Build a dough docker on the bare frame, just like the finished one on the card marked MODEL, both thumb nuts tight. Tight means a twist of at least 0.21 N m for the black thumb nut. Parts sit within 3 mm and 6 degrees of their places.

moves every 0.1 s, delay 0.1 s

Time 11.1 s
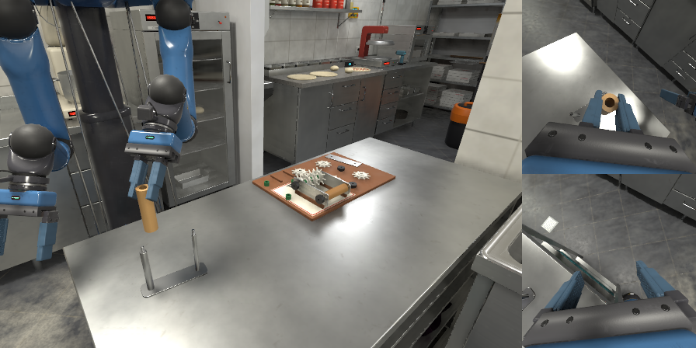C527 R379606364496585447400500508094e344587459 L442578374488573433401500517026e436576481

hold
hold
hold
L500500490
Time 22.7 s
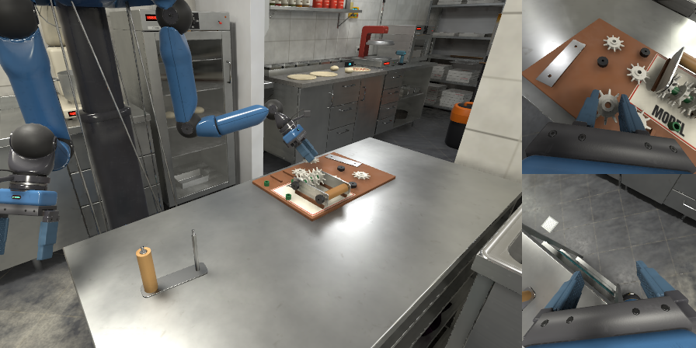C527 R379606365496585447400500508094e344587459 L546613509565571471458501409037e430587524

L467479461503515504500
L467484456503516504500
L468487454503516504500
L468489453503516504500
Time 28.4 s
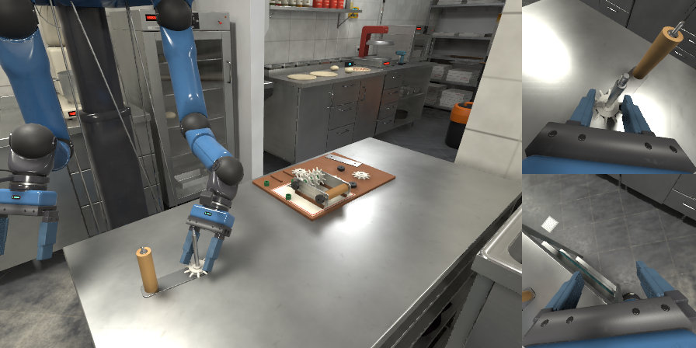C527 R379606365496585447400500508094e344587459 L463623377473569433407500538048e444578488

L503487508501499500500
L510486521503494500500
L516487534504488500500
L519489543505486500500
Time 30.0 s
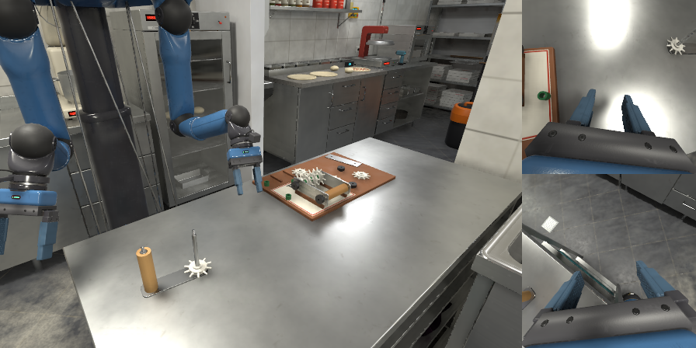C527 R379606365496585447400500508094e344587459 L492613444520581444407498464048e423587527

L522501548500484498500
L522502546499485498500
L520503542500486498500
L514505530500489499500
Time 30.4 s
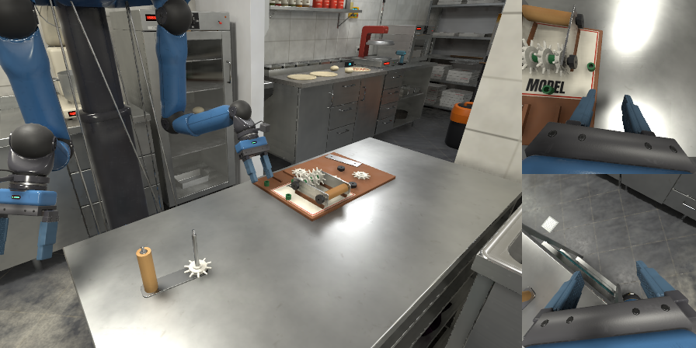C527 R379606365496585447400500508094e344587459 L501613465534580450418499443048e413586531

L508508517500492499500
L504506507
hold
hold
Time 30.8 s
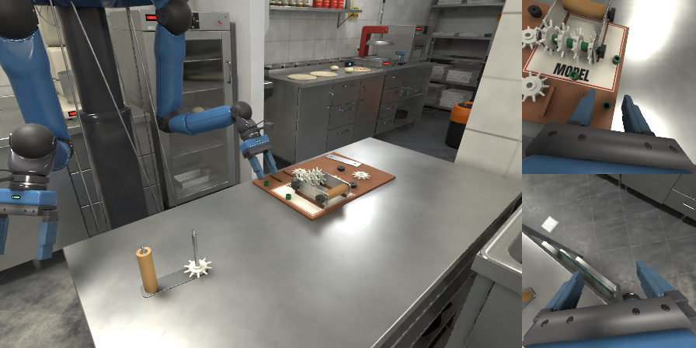C527 R379606365496585447400500508094e344587459 L505615474541579455426500433048e409585531

hold
L501507501500500500482
L501513501
L500516500
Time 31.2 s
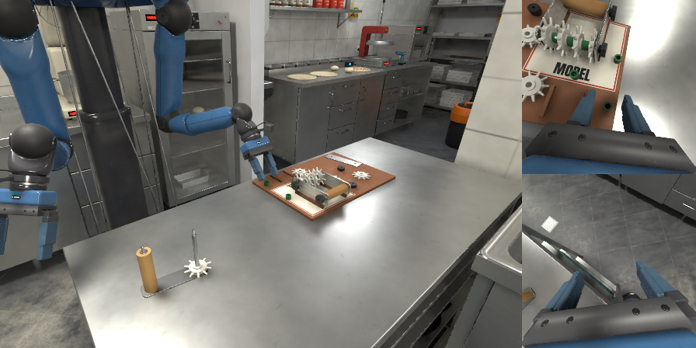C527 R379606365496585447400500508094e344587459 L506618474541579455426500433048e409585531

L500514500
L500508500
hold
L499500500
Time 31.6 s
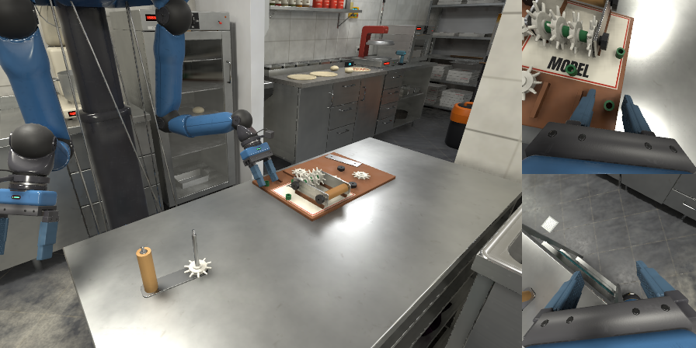C527 R379606365496585447400500508094e344587459 L506622474541579455426500433048e408585532

hold
hold
hold
L500500500500500500483
hold
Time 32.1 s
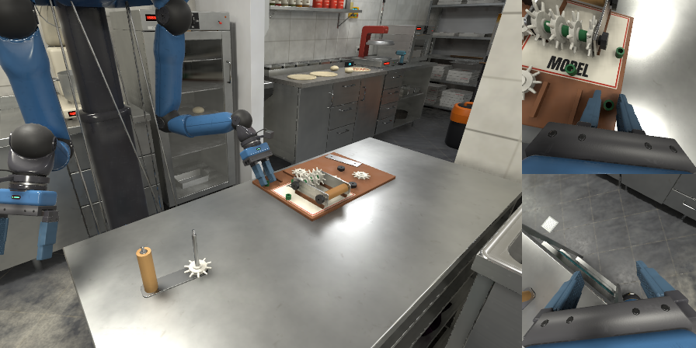C527 R379606365496585447400500508094e344587459 L505622474541579455426500433030e408585532

hold
L500500500500500500493
L500496499
L499490496
L494483486500503500500
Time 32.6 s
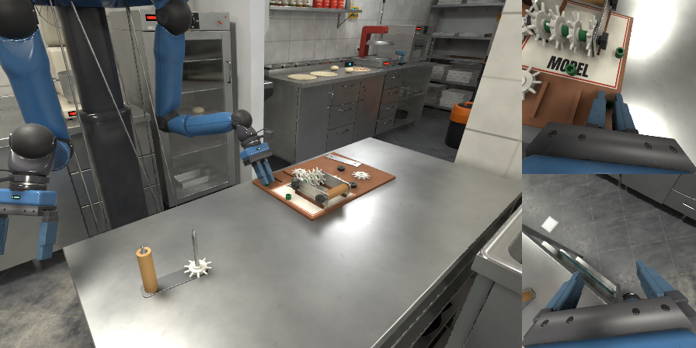C527 R379606365496585447400500508094e344587459 L505622474541579455426500433017e408585532

L487479472501508501500
L482480461502510501500
L480482456501511501500
L479483453501512501500
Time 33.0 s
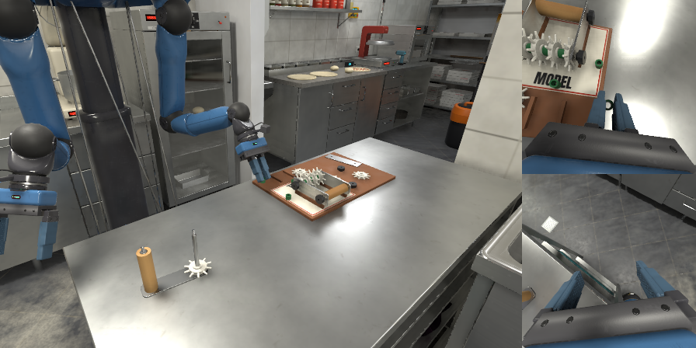C527 R379606365496585447400500508094e344587459 L501614463536580453420501440017e414586532

L479484453501512501500
L479486453500511501500
L479486453500511501500
L478486452500512501500
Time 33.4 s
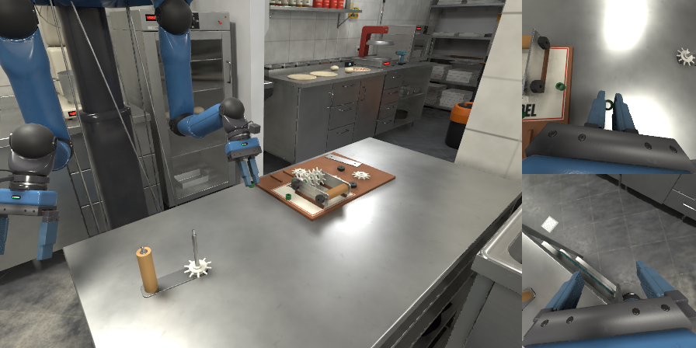C527 R379606365496585447400500508094e344587459 L492607442527581448411501455017e424587527

L478487452500512501500
L479488453500512501500
L479488453499512501500
L478488452499512501500
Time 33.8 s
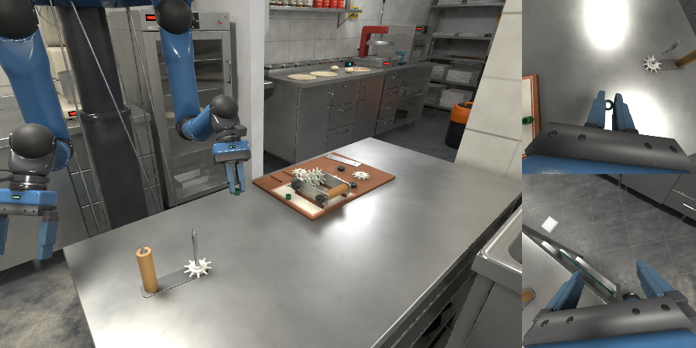C527 R379606365496585447400500508094e344587459 L483601420517582445404501471017e434587514

L478488453499511500500
L479488453498511500500
L479489452498511500500
L479491453498511500500
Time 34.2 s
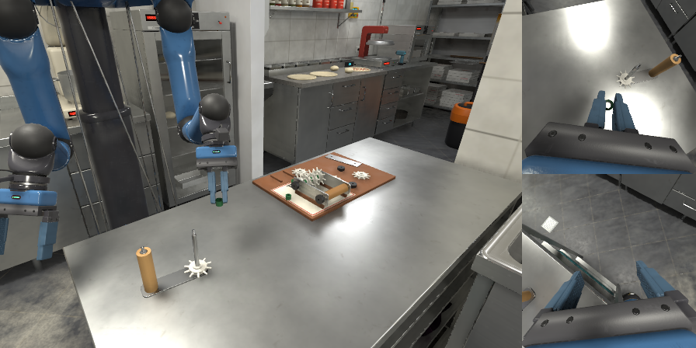C527 R379606365496585447400500508094e344587459 L474596399507581442401500488017e439583498

L479493455498511500500
L483497463498509500500
L490503477499506500500
L496505489499504500500
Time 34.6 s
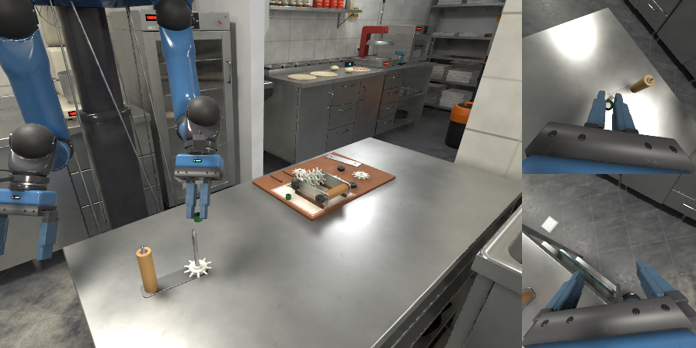C527 R379606365496585447400500508094e344587459 L465593379498580440400500504017e441577484

L499503497
L500500500
hold
hold
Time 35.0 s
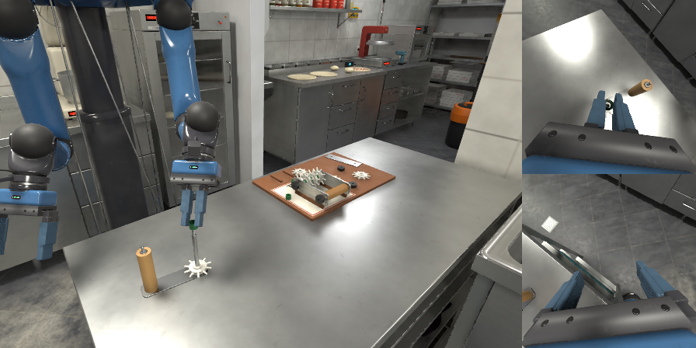C527 R379606365496585447400500508094e344587459 L464595376495579439400500508017e442576483

L499502500
L499504501
L499507501
L500510501
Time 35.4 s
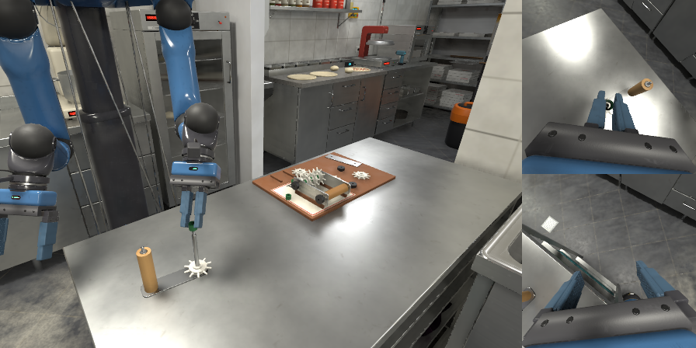C527 R379606365496585447400500508094e344587459 L464596376496579439400500508017e441577483

L500511500
L500513500
L500519500
L500525500
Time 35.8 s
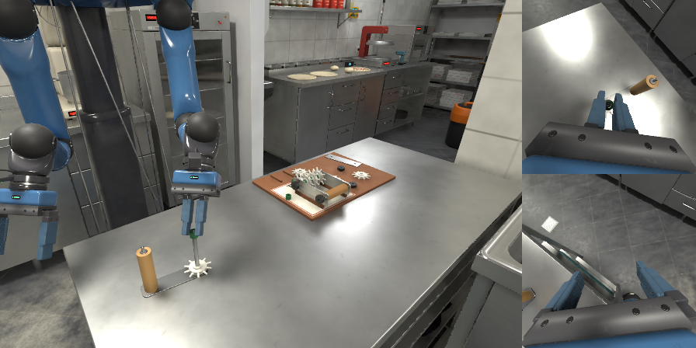C527 R379606365496585447400500508094e344587459 L464602376495579439400500508017e441577484

L500527500
L500527501
L500528501
L500526500
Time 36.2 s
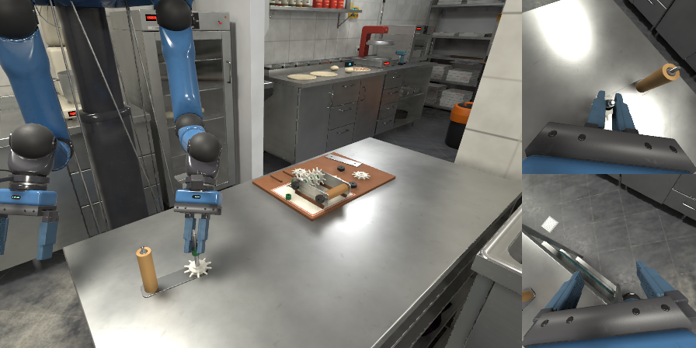C527 R379606365496585447400500508094e344587459 L464614377495579439400500508017e440579487

L500517500
L500509500
hold
L500500501
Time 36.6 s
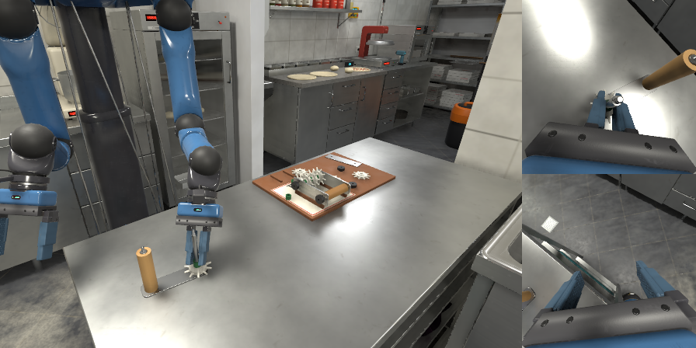C527 R379606365496585447400500508094e344587459 L464621376495579439400500508017e440579487

hold
hold
L500500500500500500515
L500500500500500500511
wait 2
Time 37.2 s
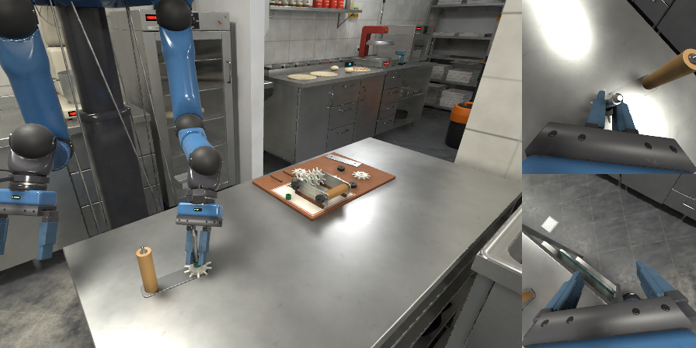C527 R379606365496585447400500508094e344587459 L464621377496579439400500508017e440579488

hold
hold
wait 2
L501494506500500500524
L501486513
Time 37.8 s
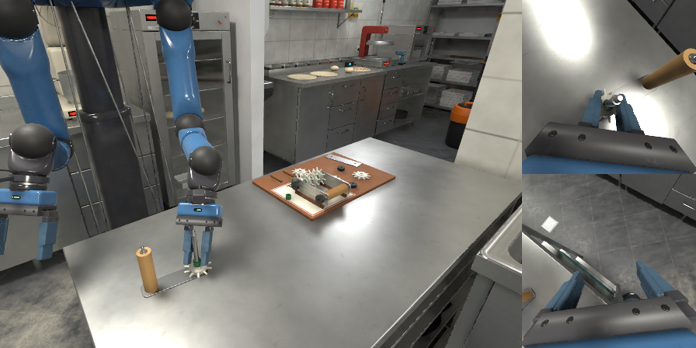C527 R379606365496585447400500508094e344587459 L464621377495579439400500508028e440579488

L503477523500498500500
L506470532501496500500
L509468539502492500500
L513470542503488500500
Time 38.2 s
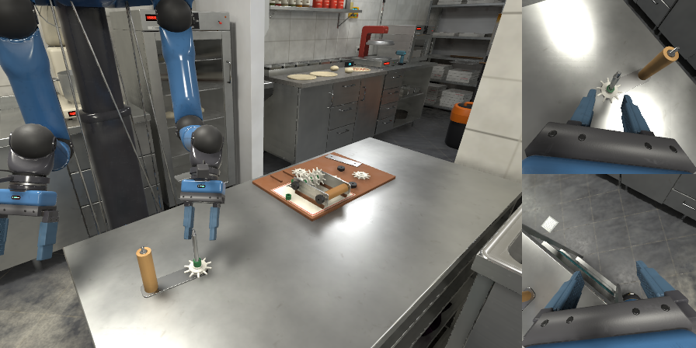C527 R379606365496585447400500508094e344587459 L465610388498580440400500503052e438582495

L517475544503486500500
L521480545502485500500
L524485546502485500500
L527489547502485499500
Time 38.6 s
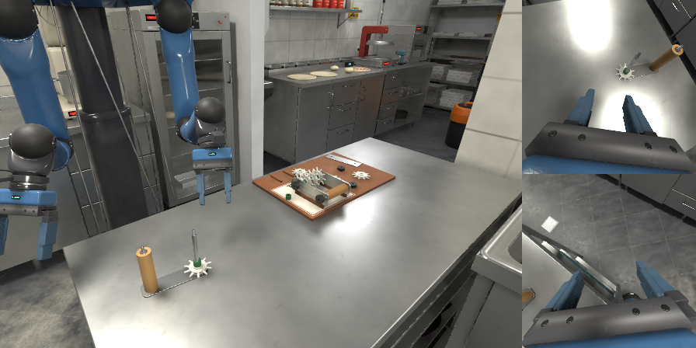C527 R379606365496585447400500508094e344587459 L473599408511581443402500482052e436585506

L529494547502485499500
L530497547501485499500
L532500546501485499500
L533502546501485499500
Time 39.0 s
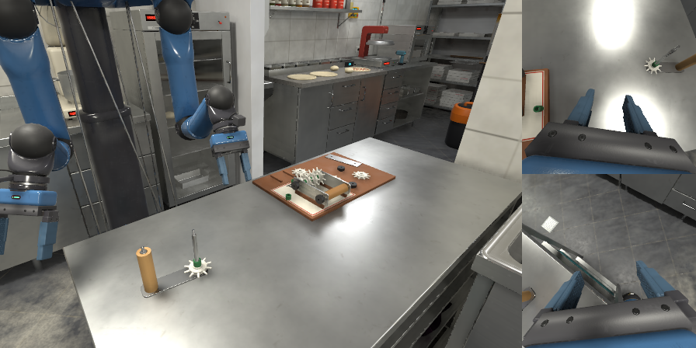C527 R379606365496585447400500508094e344587459 L485596429524582448408502460052e432587516

L533504545500485499500
L534505545499484498500
L534507545499484498500
L534508545499485498500
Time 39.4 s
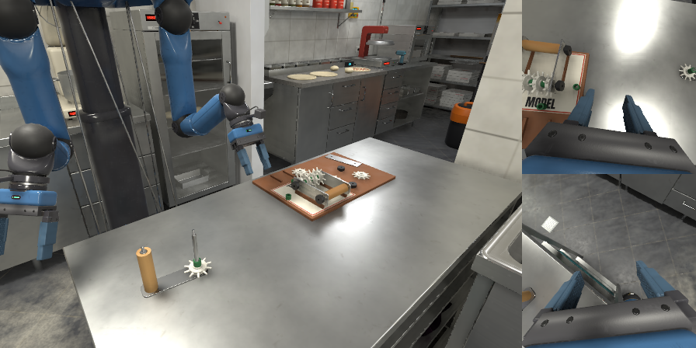C527 R379606365496585447400500508094e344587459 L499598450537581455420503440052e427587524

L535509544499485497500
L535510543499485497500
L534511543498485497500
L535512543497485497500
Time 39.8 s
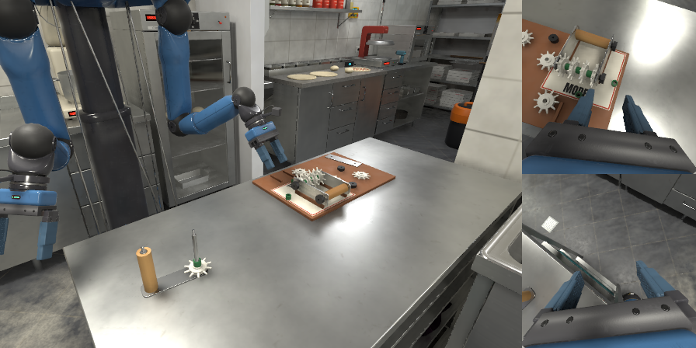C527 R379606365496585447400500508094e344587459 L514602469548579462435503424052e422587527

L535513542497485496500
L535514542497485496500
L534516540497486496500
L531517536497487496500
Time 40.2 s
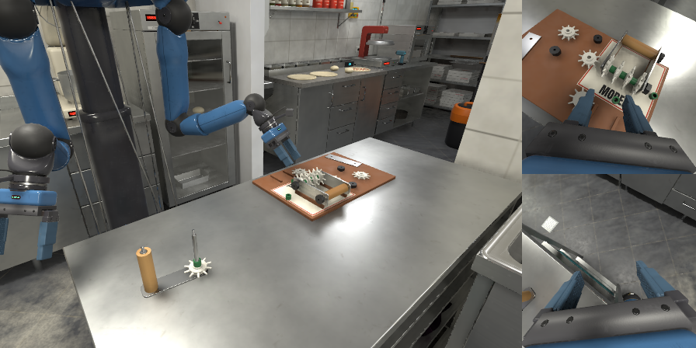C527 R379606365496585447400500508094e344587459 L529608488560574470453502412052e419587526

L522516527498490497500
L513513516498493498500
L506507507
hold
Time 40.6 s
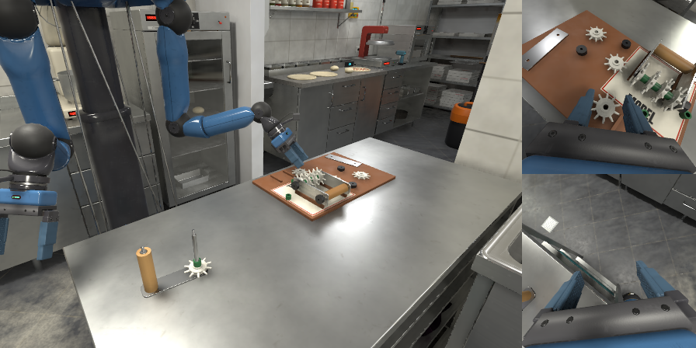C527 R379606365496585447400500508094e344587459 L537614498566571475465500406052e420587525

hold
L500507500500501500500
L500513500500502500500
L500516500
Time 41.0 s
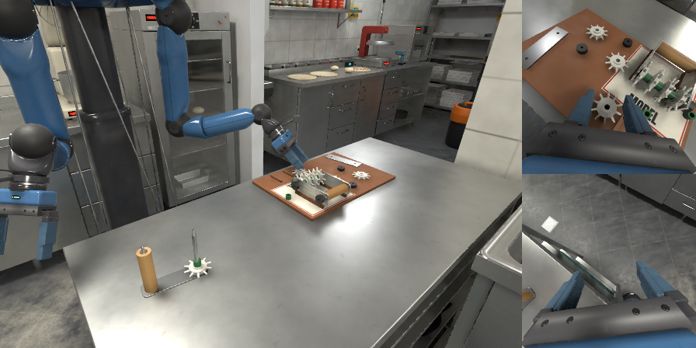C527 R379606365496585447400500508094e344587459 L537616498566571475464500407052e420587525

L500515500
L500509500
hold
hold
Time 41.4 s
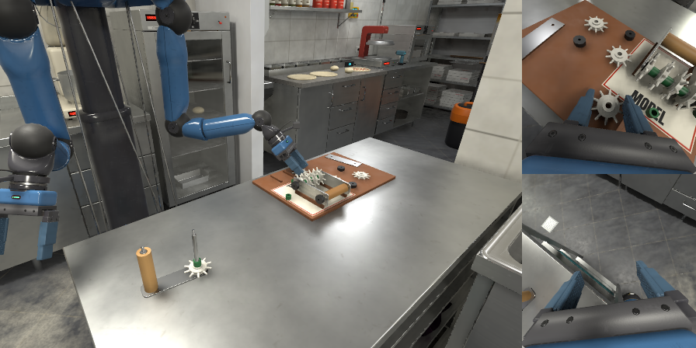C527 R379606365496585447400500508094e344587459 L537621498566571474464500407052e420587525

L499500501500500500481
hold
L500500500
hold
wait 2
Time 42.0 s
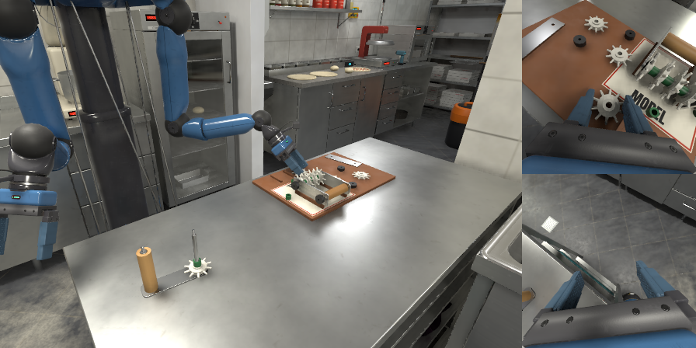C527 R379606365496585447400500508094e344587459 L537621498566571474464500407052e420587525

hold
hold
L500498500
L500491500500500500494
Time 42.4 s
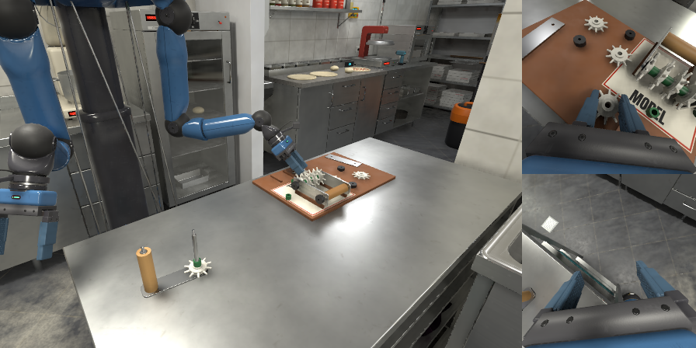C527 R379606365496585447400500508094e344587459 L537621498566571474463500407037e420587525

L498483497500501500500
L492473488502505501500
L485466478503509503500
L479469467504513504500
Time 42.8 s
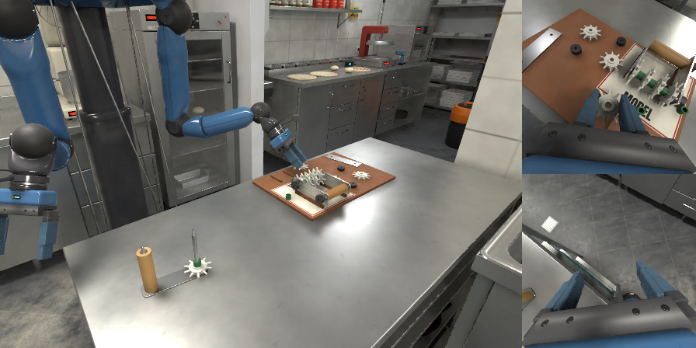C527 R379606365496585447400500508094e344587459 L534612494563572472459501409037e420587525

L475475460504516504500
L473480456504517504500
L472483455503518504500
L471485454502518504500
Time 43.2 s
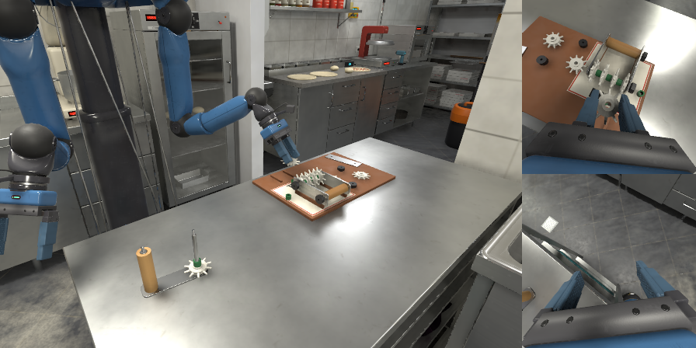C527 R379606365496585447400500508094e344587459 L524602476552578464439504421037e424587525

L470487454502518504500
L471488454502518503500
L470489453501518503500
L470490453500518503500
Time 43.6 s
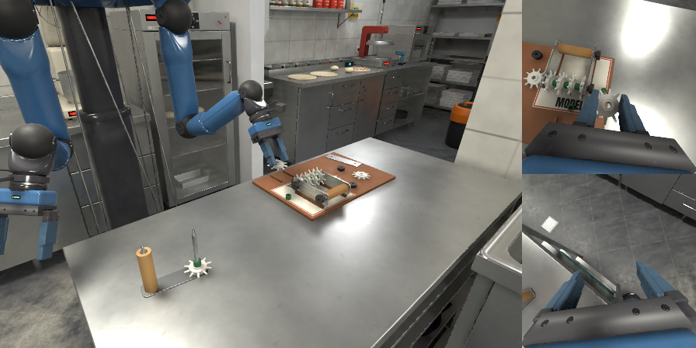C527 R379606365496585447400500508094e344587459 L511596456537581455420503440037e430587522

L470490453500519502500
L470491453500519502500
L469492453499518502500
L469492453498518502500
